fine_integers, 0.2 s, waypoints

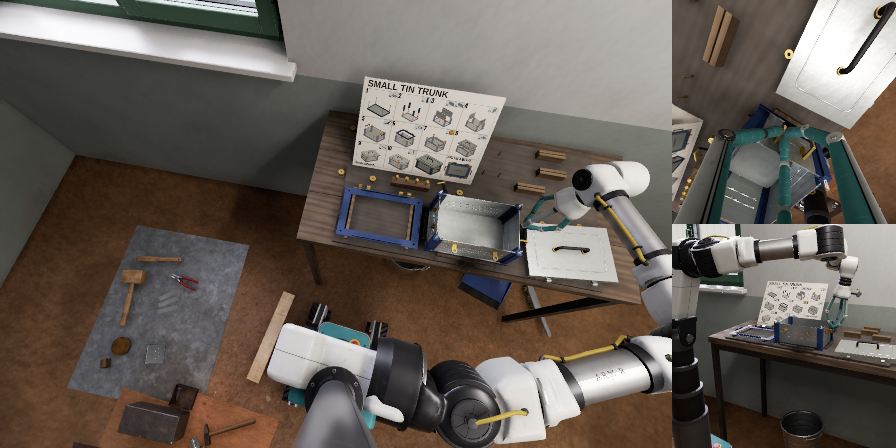R 554 -439 111, -4 18 -98, -99 -15 1, 1, tips 0 -9 199, 4 4 199, -4 3 199. Base. Camera 43 5 1048, 34 11 -93, 29 -96 -1
55439,-43894,11073,-22910,19776,2207,69,0,-940,19898,376,373,19877,-444,330,19890,0,0,0

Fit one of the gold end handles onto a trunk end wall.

55412,-43850,10712,-22908,19774,2229,770,0,360,19464,-1082,-641,19121,1140,-695,19096,-7,-2,0
